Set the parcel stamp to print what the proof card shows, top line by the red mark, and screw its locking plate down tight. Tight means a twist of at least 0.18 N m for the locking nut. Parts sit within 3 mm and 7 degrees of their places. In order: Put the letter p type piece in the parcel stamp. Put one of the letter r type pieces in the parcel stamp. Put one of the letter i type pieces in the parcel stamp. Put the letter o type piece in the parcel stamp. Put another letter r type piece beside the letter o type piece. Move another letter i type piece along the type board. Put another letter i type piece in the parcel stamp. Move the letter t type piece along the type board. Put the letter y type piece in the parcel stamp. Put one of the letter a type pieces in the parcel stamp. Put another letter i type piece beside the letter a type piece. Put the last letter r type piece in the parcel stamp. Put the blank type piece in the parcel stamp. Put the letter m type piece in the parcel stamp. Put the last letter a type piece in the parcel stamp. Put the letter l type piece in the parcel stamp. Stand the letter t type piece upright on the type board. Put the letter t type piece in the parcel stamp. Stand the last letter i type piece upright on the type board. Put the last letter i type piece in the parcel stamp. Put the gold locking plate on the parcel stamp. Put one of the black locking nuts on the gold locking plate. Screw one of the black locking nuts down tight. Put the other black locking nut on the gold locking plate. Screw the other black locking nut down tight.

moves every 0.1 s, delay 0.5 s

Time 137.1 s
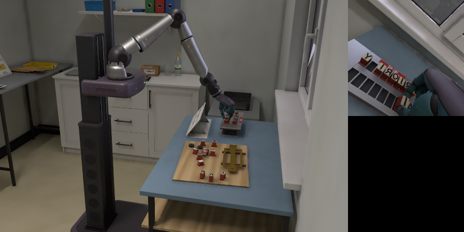C520 R574670709502600500597498477006t514533624i515563625m507545563r490543556l478541551e503541721

Rt501509497i502491497
R499500499t500503499i500497499
Rt500499500i500501500
R499498499t500497500i500503500
R498493499t500495500i500505500
R498485497t500490500i500509500m500498503r500498503l500500503
R495476489500497501500t501492500i500506500m500499506r500497504l500499503
R492471476499493502500r500499505l501498506
R487477459498488502500m499500506r500499503
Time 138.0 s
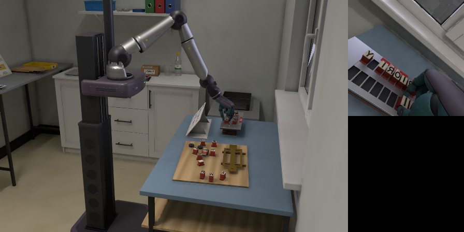C520 R574671709502600500597498477008t514531624i515564625m507545563r490543556l478541551e504543721

R482486445498483501500i500500501m499500506l500500503
R479494438497481501500r500500502l500500502
R479496435497479500500r500500502l500500502
R479498436497479500500r500500502
R478499435498479499500r500500502
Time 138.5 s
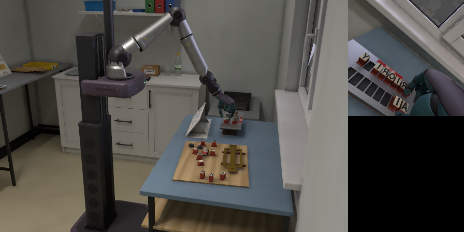C520 R573665706501600500598499480021t515522624i515572625m507544568r490541560l478540555e502537716

R478499435498480499500r500500502
R478499435498480499500r500500502
R479499436498480499500
R478500434498479499500
R477499430497479498500e413564407
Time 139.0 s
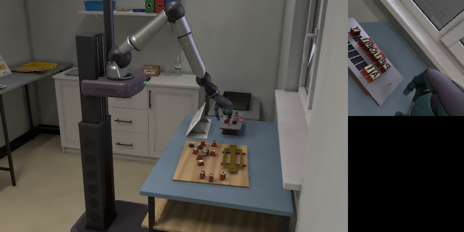C520 R565662681500600495600501507021t515522624i515572626m506544574r490540564l479539559e499530676

R476498424497478497500e410574423
R475498421497477497500
R474498420498476497500
R473499421498475497500
R473500422497475497500
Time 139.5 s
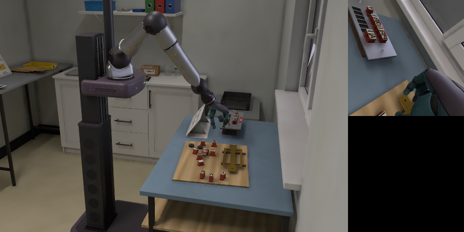C520 R555662651503600491592501539021t515522624i516572626m506544574r490540566l479539559e469547624

R473502423497475497500
R473504423497475497500
R474510425498475497500
R475517429498477497500e527537502
R480528443498481498500e533537506
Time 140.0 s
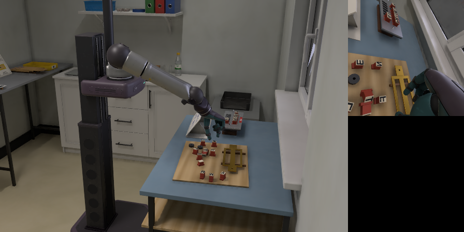C520 R545661617511599489573500568021t515522624i516572626m506544574r490540566l479539559e440575607

R485534460499486499500
R491532478499492500500
R496524490499496500500
R499513497
hold
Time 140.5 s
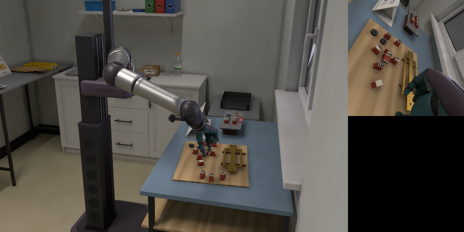C520 R534665584520598491545499589021t515522624i516572626m506544574r490540566l479539559e444592607

hold
hold
hold
hold
hold
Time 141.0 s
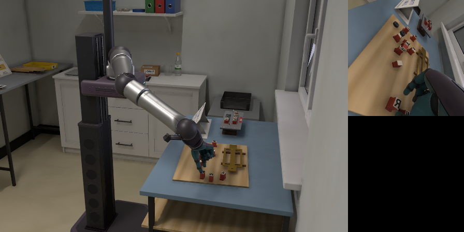C520 R531677576522597493536499593021t515522624i516572626m506544574r490540566l479539559e452599609

R500499503
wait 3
R499509502500499500500t500502501i500496500
R499517502500498500500t500504500i500494499
R499517502t501517496i502482495m500500498r500500498l500500498
Rt500505499i500494499m500500501r499500500l500499500
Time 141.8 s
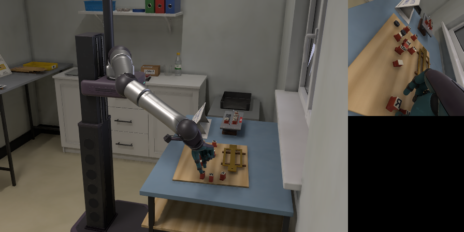C520 R532677576521597492536499593021t515522624i516572626m506544574r490540566l479539559e452599609

R499502501499499500500t501512497i501489497m500500498r500500498l500500499
Rt499494502i498508502m500500502r500500501l500500501
Rt499493502i498508502
Rt499492502i498510502
Rt500497500i500503500
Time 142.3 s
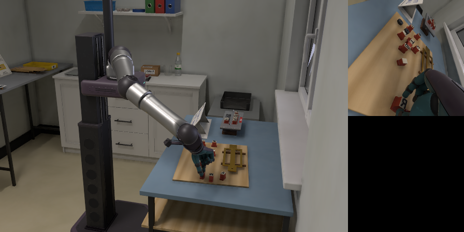C520 R532682576521597493534499594007t516530623i516562624m506544573r490540565l478539558e455602610

R499499501t501507500i501493500
Rt501508499i501492499m500500499
Rt500506500i500495500
Rt500503499i500496499
Rt500508498i501491498m500500498r500500498l501500499
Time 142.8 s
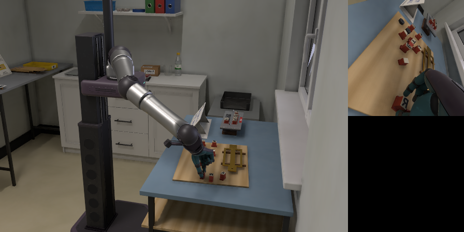C520 R532682577521597492534500594019t514523625i515571626m506544575r490540566l478539559e455602610

Rt501513496i502486495m500500497r500500497l501500497
R499497501t501513496m500500497
R499489501t501514496i502487496m500500497r500500497
R500478503500501500500m500500497r500500497l501501498
R506461510500503500500m500500497l501501498
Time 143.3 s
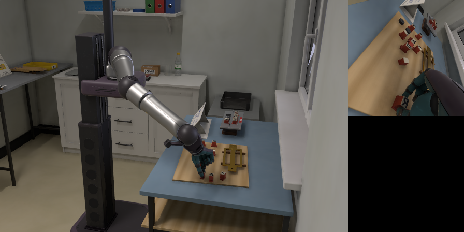C520 R532682576521597492534500594007t515531624i516563625m506544573r490540565l478539559e455602610

R514449522500507500500m500500497r500500497l500500498e476467491
R525448538500512500500t502513496m500500497l500500498e474465492
R534456552500516500500m500500497r500501497l500500498
R541469563500520500500
R544480569501522499500t501512496i501488496m500500497l500501498
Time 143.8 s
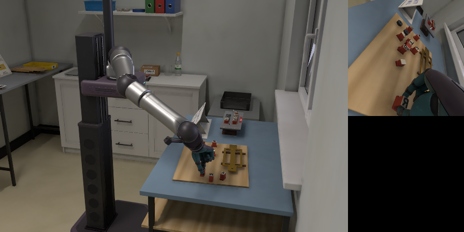C520 R532678577521597492534500594006t515532624i516562625m506544569r490540561l479540555e453600610

R544489572501523499500m500501498r499501498
R542494573501523499500e520468506
R540497575500523499500
R538498577500524499500t501513496i502487496r500502499l500501500
R535499578500524499500
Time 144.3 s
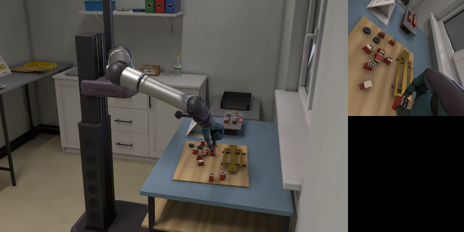C520 R547659598518598487556501583006t515532624i516562625m506544564r490541558l479540552e445583607

R531499578500524499500
R524499572500521499500
R519498564500519499500
R515497557500518499500
R513496554500517499500
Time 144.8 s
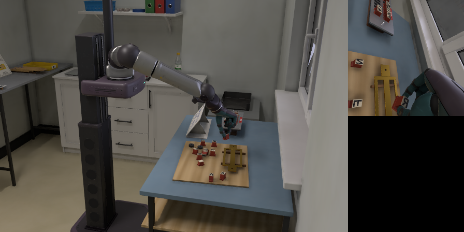C520 R564658629512598482581501559006t515532624i515562625m506545563r490543556l478542551e460563614

R511496553499517499500
R509497554499517499500
R507497556499517500500
R506498558499517500500
R504498561499518500500
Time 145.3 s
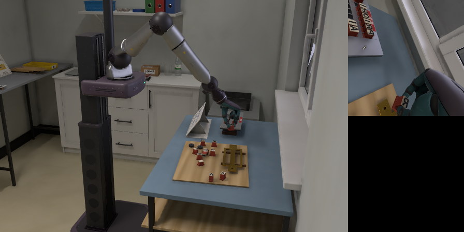C520 R572659654507598480593501536006t515532624i515562625m506545563r490543556l478542551e486540642

R502500564499518500500
R500500567499519500500
R499501569499519500500
R498504566499518500500
R497509559499516500500
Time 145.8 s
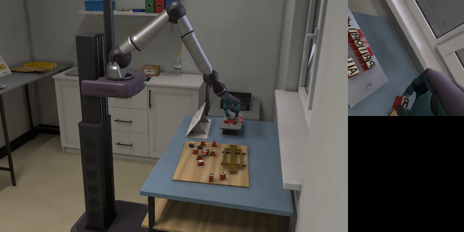C520 R575658681502598478600500509006t515532624i515562625m506545563r490543556l478542551e501532697

R497513541499511500500
R498514522
R498511507
hold
hold
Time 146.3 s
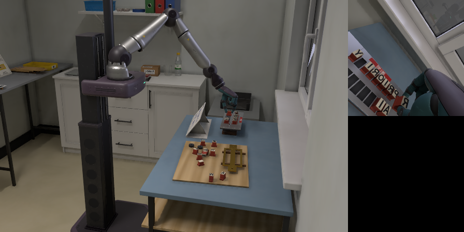C520 R575659708496598478598500482006t515532624i515562625m506545563r490543556l478542551e492544743

hold
hold
hold
hold
hold
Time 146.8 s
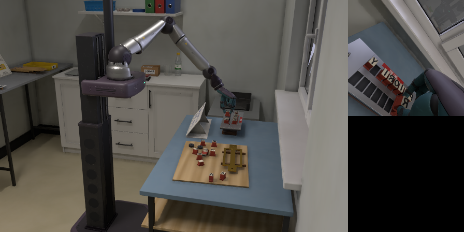C520 R575663714495597478597500477006t515532624i515562625m506545563r490543556l478542551e489551751

R498499498
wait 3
R499506499
R499513499500499499500
R499516499
R498514499
R499511499
R498509499
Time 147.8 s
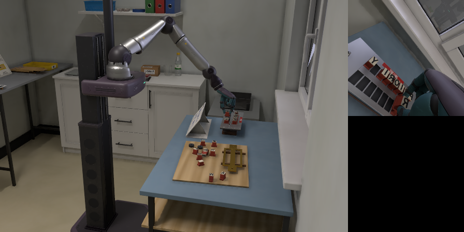C520 R575663714495597478597500477006t515532624i515562625m506545563r490543556l478542551e489551751

R499508499
R499507499
R499505499
hold
hold
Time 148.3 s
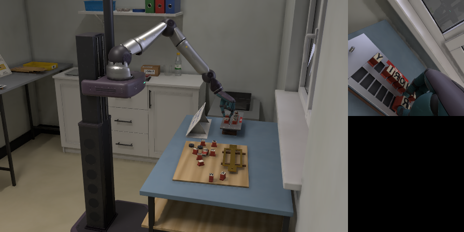C520 R575669714496597478598499478006t515532624i515562625m506545563r490543556l478542551e491556751

Rt501509498i501490497
R499499499t500503499i500497499
Rt500499500i500501500
R499497499t500497500i500503500
R498492499t500495500i500505500
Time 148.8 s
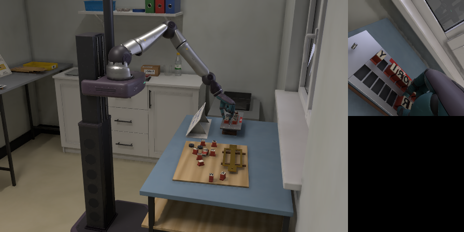C520 R575671714496597478598499478008t515531624i515562625m506545563r490543556l478542551e492557751

R498485497500501500500t500491500i500509500m500498503r500498504l501498503
R494477488501508500500t500494500i499507500m500499504l500499503
R490471475502516500500m500499509r500498507l501498505
R483477456503528500500i500501500m500499507r500500504l500499503
R477486440503538499500m500500503r500500504l500500502
R473495430503544498500m500500502r500500502l500500502
R471498427503546498500m500500502r500500502
R471498426503547497500m500500502r500500502
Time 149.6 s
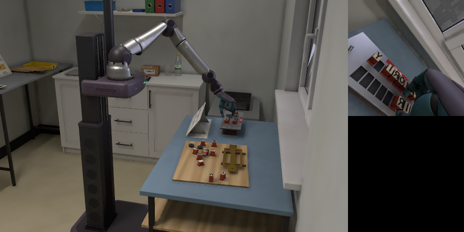C520 R575667713496597478597499476019t515523624i515571625m506543565r490541559l478541553e491555751

R470499426502547497500m500501502l500500501
R470499426502548496500r500499501l500500501
R470499426501547496500r500499501
R470499426500547496500
R470499426500547496500l501500501e532527463
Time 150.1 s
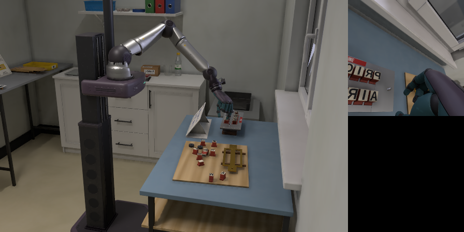C520 R564662686487599489567500425020t515522624i515572625m506543573r490541564l478540558e492559752

R469499426499547496500
R469500427499547496500l501499501
R469501427498547496500
R469504427498547496500
R470510428497546497500
